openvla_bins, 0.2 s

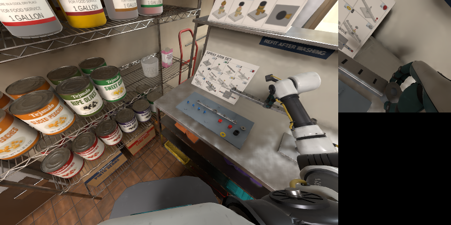R 571 -56 645, 0 65 76, 63 -59 51, 37, tips 15 19 124, 24 70 125, 7 71 125, -10 42 56, -22 42 51. Base. Camera 1524, 0 -65 -76

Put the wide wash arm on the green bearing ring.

129 129 128 128 128 128 60 128 128 128 128 128 128 128 128 128 128 128 128 128 128 128 115 116 126
